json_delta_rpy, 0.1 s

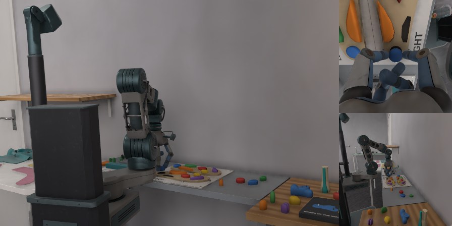R 396 -83 47, 0 0 -100, -47 88 0, 0, tips 0 -36 158, 37 0 159, 0 -23 98, 16 0 129. Base. Camera -1169 -703 464, 94 33 -11, 33 -94 -5

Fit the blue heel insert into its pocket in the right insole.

{"arm": {"position": {"x": 0.2, "y": 0.4, "z": -4.1}}}
